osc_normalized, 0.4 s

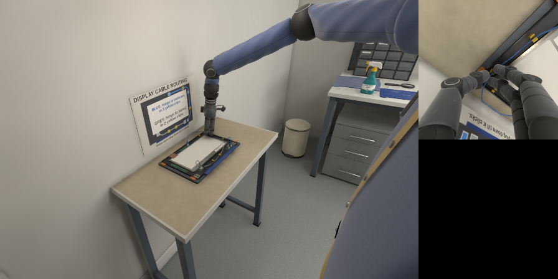R 948 -424 858, 14 2 -99, -73 67 -9, 1, tips 0 -8 175, 15 20 178, -15 10 177. Base. Camera 164 330 1468, 61 -59 -52, -72 -70 -5

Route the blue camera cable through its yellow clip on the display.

[0.000, 0.000, 0.000, 0.000, 0.000, 0.000, 0.74, 0.000, -0.114, 0.013, 0.000, 0.000, 0.000, 0.000, 0.017, 0.010, 0.000, 0.000, 0.000]
